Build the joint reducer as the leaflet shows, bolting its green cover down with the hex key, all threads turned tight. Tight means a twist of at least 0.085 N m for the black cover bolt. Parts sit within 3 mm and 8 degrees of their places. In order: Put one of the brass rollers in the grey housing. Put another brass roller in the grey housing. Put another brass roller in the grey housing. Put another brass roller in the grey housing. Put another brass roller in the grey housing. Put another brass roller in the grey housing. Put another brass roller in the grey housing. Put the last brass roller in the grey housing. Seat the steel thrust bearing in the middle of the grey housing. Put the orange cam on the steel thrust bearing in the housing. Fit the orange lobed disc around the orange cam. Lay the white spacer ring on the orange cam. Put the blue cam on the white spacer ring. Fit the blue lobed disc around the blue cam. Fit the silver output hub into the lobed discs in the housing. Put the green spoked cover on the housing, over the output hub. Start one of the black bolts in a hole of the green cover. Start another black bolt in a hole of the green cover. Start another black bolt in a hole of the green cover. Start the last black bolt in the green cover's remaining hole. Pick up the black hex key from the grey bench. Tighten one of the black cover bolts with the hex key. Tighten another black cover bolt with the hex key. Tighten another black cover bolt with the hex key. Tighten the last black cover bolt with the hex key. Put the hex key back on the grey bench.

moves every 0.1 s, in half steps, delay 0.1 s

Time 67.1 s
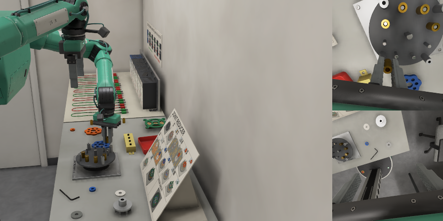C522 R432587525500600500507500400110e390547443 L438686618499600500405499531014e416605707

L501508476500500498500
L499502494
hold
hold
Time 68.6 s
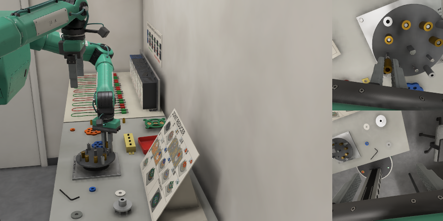C522 R432587525500600500507500400110e390547443 L438689614501600500405501531014e419609701

L498512500
L498508500
L498506502
L498508502
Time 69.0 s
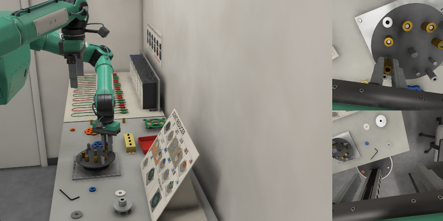C522 R432587525500600500507500400110e390547443 L438692614501600500405501531014e419610700

hold
hold
hold
L498506502
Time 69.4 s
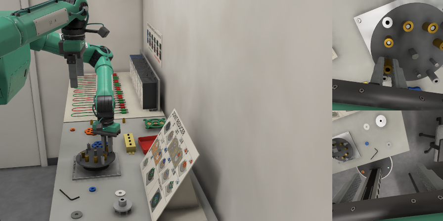C522 R432587525500600500507500400110e390547443 L438693614501600500405501531014e419611700

L498516502
L498522502
L498520502
L498514502
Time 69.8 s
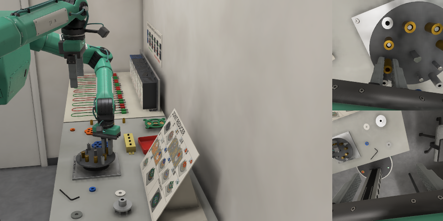C522 R432587525500600500507500400110e390547443 L438697614501600500405501531014e418612700

L498510502
hold
hold
hold
L498500502500500500510
